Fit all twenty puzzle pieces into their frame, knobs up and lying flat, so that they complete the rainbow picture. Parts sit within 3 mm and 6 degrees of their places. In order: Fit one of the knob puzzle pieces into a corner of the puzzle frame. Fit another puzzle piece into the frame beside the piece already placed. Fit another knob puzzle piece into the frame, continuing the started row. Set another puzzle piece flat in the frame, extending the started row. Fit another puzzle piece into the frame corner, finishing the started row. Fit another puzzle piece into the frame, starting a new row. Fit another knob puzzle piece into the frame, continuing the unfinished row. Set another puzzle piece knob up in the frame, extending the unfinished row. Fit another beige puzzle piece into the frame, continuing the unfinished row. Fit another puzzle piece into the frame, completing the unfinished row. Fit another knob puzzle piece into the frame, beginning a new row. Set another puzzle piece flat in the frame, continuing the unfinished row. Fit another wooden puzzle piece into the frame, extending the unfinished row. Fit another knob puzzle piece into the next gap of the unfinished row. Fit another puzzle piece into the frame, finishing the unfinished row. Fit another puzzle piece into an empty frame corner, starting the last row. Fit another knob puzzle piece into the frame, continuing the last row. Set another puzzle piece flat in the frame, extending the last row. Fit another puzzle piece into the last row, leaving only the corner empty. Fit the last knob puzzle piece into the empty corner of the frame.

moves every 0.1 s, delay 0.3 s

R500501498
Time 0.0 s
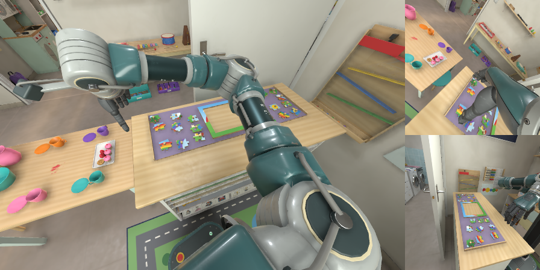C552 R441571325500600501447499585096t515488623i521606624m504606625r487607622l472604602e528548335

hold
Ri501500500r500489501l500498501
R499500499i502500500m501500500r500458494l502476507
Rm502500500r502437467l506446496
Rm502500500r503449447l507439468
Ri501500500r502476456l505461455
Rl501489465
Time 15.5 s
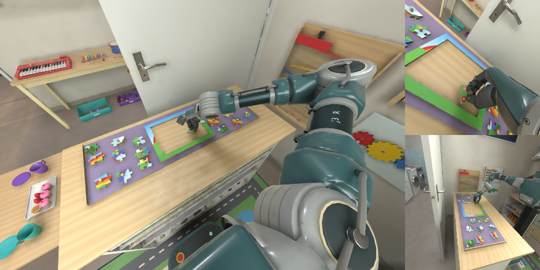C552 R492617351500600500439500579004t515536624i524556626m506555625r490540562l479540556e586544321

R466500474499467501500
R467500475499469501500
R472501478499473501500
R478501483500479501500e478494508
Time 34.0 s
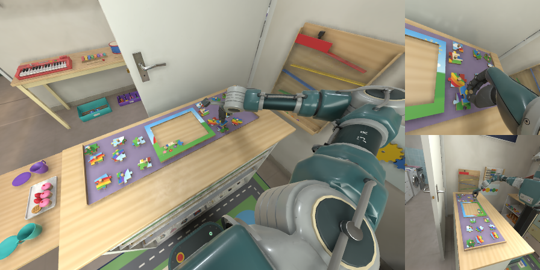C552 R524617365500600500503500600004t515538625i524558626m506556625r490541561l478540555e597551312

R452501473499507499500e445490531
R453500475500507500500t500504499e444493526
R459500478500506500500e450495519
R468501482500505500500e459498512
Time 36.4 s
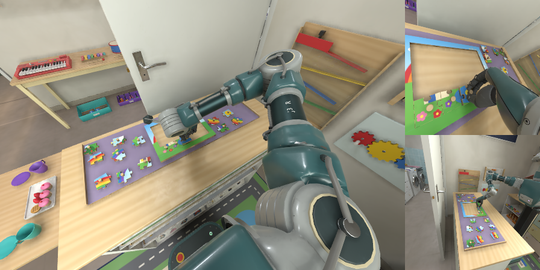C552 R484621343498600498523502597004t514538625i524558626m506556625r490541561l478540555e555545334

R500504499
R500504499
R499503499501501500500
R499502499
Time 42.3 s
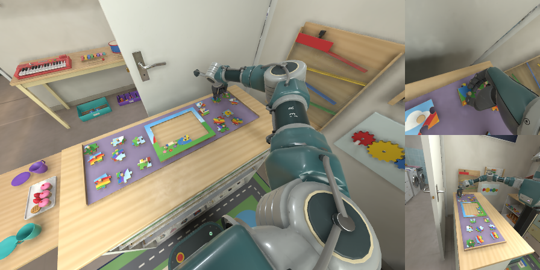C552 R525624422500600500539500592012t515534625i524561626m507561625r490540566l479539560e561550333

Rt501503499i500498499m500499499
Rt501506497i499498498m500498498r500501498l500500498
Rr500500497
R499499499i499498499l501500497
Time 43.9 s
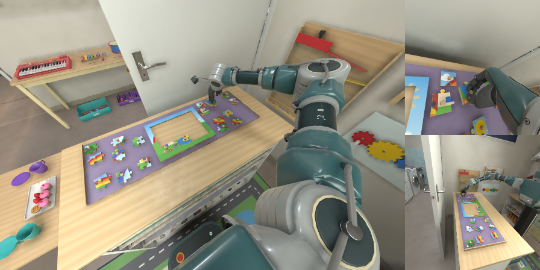C552 R516616402500600501493499600004t515538624i524557625m507558625r490541561l479540555e580546325

R478500451500467501500e513502490
R478500450500467501500
R479501450499467501500
R480501452499468500500t500504499m499497499
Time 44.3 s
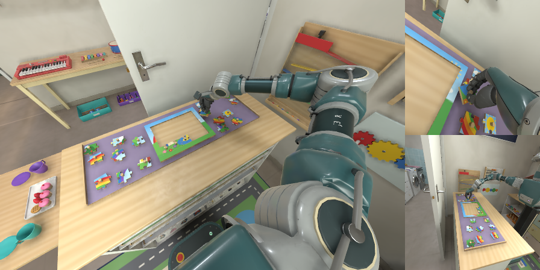C552 R507616381500600500447500585004t515538624i524557625m507558625r490541561l479540555e589547318

R482501459499473500500
R486501467499479501500
R491505478499486501500
R495508487499492500500
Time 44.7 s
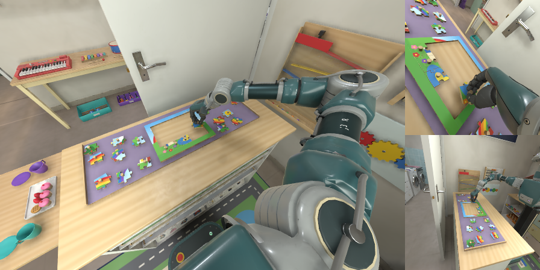C552 R498616361500600501413500550004t515538624i524557625m507558625r490541561l479540555e593548316

R497510494
R499509498500499500500
R500506499
hold
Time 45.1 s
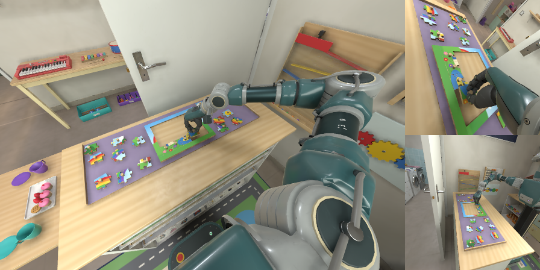C552 R494618351500600500404500529004t515538624i524557625m506557625r490541561l479540555e592549317

hold
hold
hold
hold
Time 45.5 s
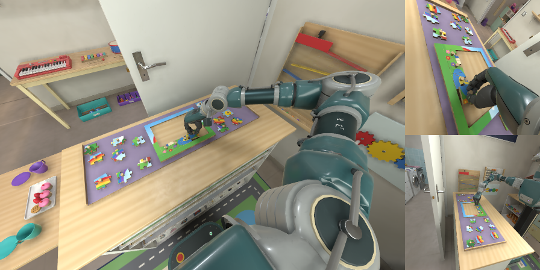C552 R494620350500600500404500528004t515538624i524557625m506557625r490541561l479540555e591549317

hold
R500500498501498500500
R501500498503494499500
R501502498503493499500e499497500
R501503498502496499500
R500502498
R500502498t499505499
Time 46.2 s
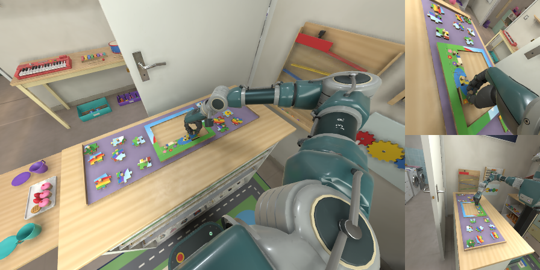C552 R495620350501600502403500522004t515538624i524557625m506557625r490541561l479540555e591549317

R499502499
R499503499
R500504499
R500504499
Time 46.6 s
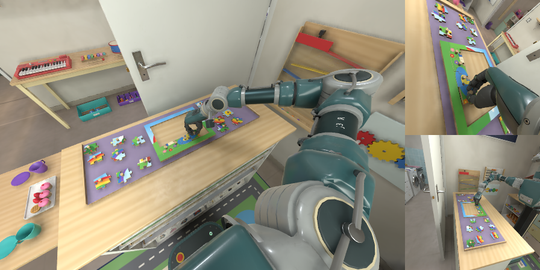C552 R495621350501600503402501520004t514538625i524557625m506557625r490541561l479540555e591548317

R500504499
R500504498
hold
hold
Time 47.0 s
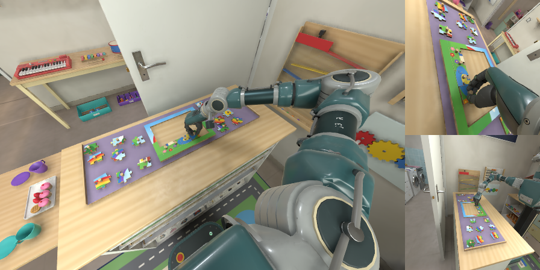C552 R495622350501600503402500520004t514538625i524556625m506557625r490541561l479540555e591548318

R500502498500501499500
R499500498500503497500
R499497498501504495500
R498496498502504496500
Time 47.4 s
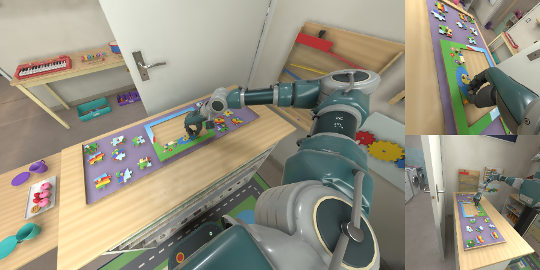C552 R495622351501600504402500521004t514537625i524556625m506557625r490541561l479540555e591548318

R499497498501502498500
R499500498
R500503498
R500504499
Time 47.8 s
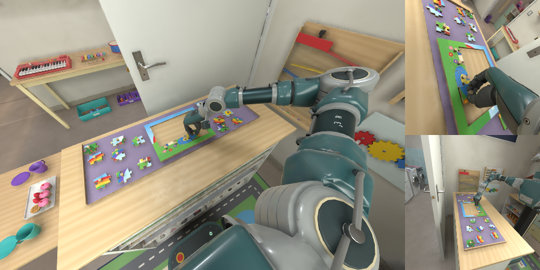C552 R495621350506600505403505526004t514538625i524556625m506557625r490541561l479540555e590547319

R500504499
R500504498
R500503498
R500503499
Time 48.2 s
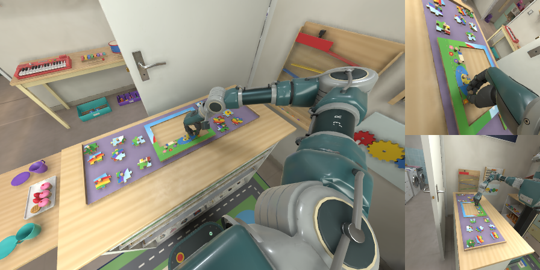C552 R495622350507600504403505526004t514538625i524556625m506557625r490541561l479540555e589547319

hold
hold
Rt501505498
Rt501502500i500499500m500499500
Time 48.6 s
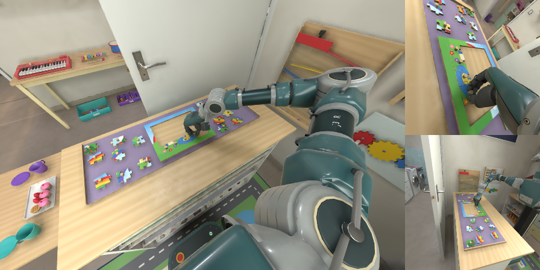C552 R495623350507600504403505526005t514537625i524557625m506558625r490541561l479540555e589548319

Rt500499500i500501500m500501500
hold
Rt500498500i500502500m500502500
Rt500498500i500503500m500503500
Rt500496500i500505500m500504500
Rt500493500i500509501m500506500r500500502l500500502
Rt501494500i500509501m500504500
Rt501497500i500509501
Rr500500502l500500502
R499495499499500502500i500506501r500500502
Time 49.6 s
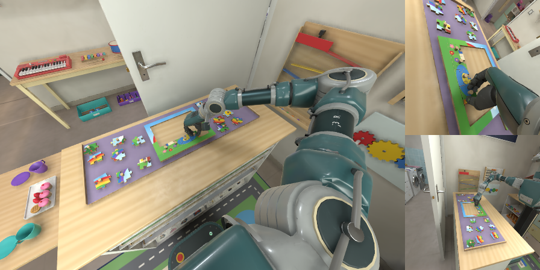C552 R495623350506600504403505526018t514530625i523562625m506564625r490541562l478540557e589548319

R500487499496500506500r500500502
R503484503496502506500i500498500r500500502
R506488509498504503500i500495500l501499501
R510494519500506501500
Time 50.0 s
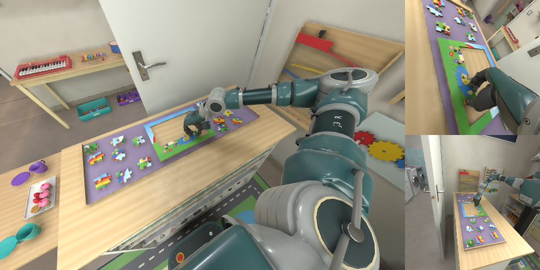C552 R495620350503600502403502525023t515529625i523570626m506565625r490541564l478540558e591548317

R516498530500510500500
R523500538500513499500e505498496
R526501543500514500500e501498499
R527500546501515500500e500499500
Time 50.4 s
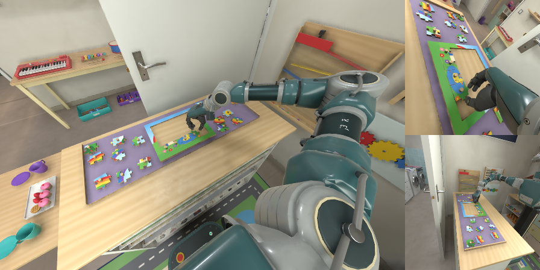C552 R498617357499600500405500533020t515529625i523565626m506565625r490540566l479539559e593548316

R527500547501516499500e497501503
R527500548501516499500e494500505
R528501547500515500500e491498507
R528500547501515500500
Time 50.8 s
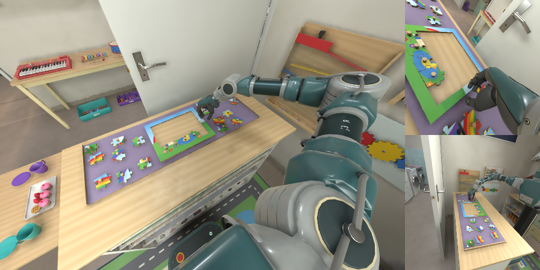C552 R510617376500600500415500553020t515529625i523565626m506565625r490540566l479539559e594549315

R527500547501516499500
R527500547501516499500
R527500547501516500500
R528500547501516500500
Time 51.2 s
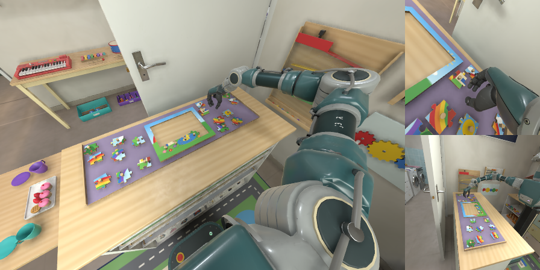C552 R524617400500600499432500573020t515529625i523565626m506565625r490540566l479539559e588548319

R527500547501515499500e468506519
R524500542501514499500e465507519
R519499534501512499500
R513501523501508499500
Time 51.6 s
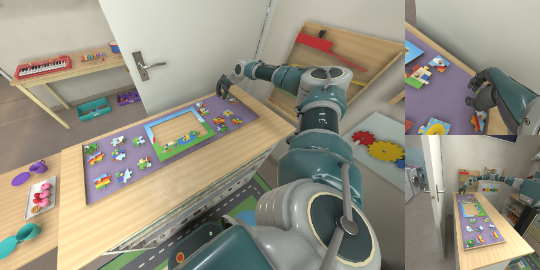C552 R535617419499600499448500586020t515529625i523565626m506565625r490540566l479539559e581550324

R508504513501504499500
R504504505501502500500
hold
hold
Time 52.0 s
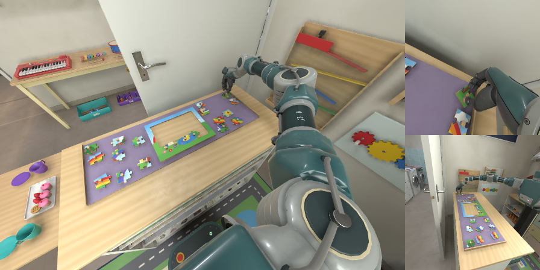C552 R542618432500600499462501592020t515529625i523565626m506565625r490540566l479539559e568553330

hold
hold
hold
hold
hold
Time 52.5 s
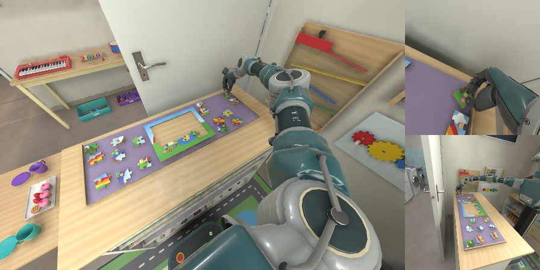C552 R543619433499600500463500593020t515529625i523565626m506565625r490540566l479539559e565555331

R499499496
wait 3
R499503497
R499507495
R499511495
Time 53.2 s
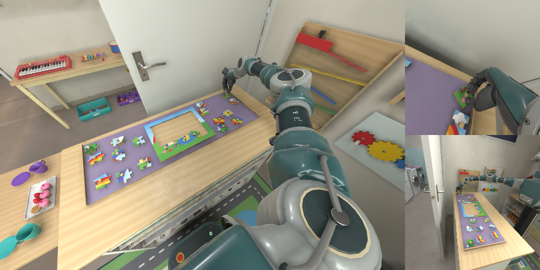C552 R543619433499600500463500593020t515529625i523565626m506565625r490540566l479539559e566555331

R500513497t500504500i500496500m501497500
R500510498t500506500i500493500m501495500
R499506498t500506500m500495500
R499502497t500506500i500493500m500495500
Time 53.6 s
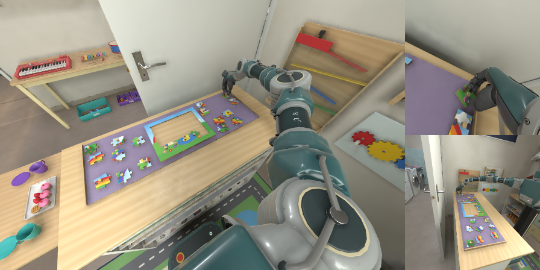C552 R543622432499600500463500593020t515530625i523565626m506565625r490540566l479539559e566556331

Rt500506500i500493500m500495500
Rt500506499i500493499m500495500
Rt500504498i500497498m500499499
Rt501506497i499497498m500498498r500500498l500500498
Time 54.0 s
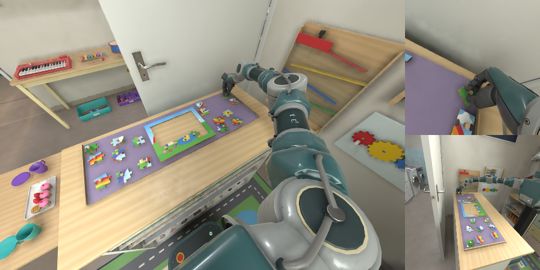C552 R543625432500600500463500593007t515536625i524557626m506559626r490540566l479539559e565558331

Rt501506498i499499499r500500497
R499498497l500500497
R499492497r500500497
R499485497
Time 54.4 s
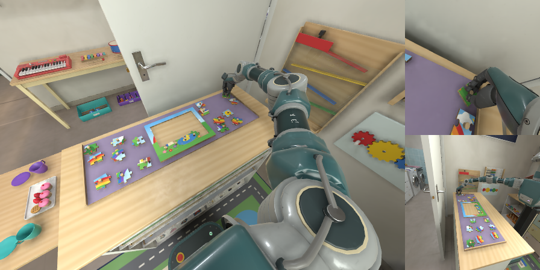C552 R543625432500600500463500593004t515537624i524554625m507558625r490540565l479539558e565558331

R497482491500499499500i500497499r500501498l500501499
R493483483500497499500
R487488471500494500500e526483488
R482494461500491500500e531485484
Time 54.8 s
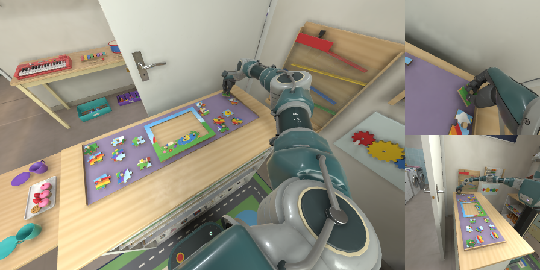C552 R543620432500600500463500593004t515538625i524555626m507558625r490540562l479539556e567556330

R477499453500489500500e531489482
R475501448499488501500
R474500447499488501500
R474500447499488500500
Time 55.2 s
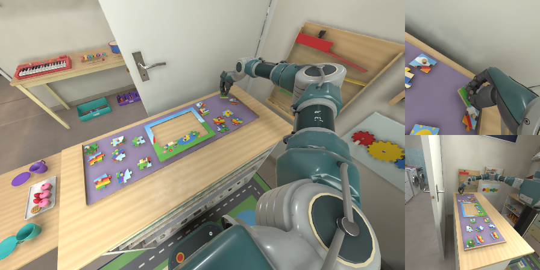C552 R536616419501600501453500588004t515538625i524554626m507558625r490541561l478540555e579548325

R473500447499488500500
R474500447499488500500
R474500448499487500500e512499489
R474501448500487500500
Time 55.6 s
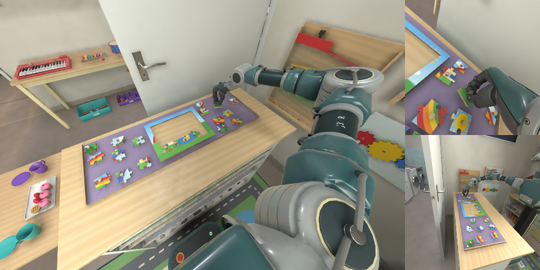C552 R524616394500600500436500577004t515538625i524554626m507558625r490541561l478540555e593547316

R474501448500488500500
R475501449499488500500
R479500457499490500500
R483501466499492500500
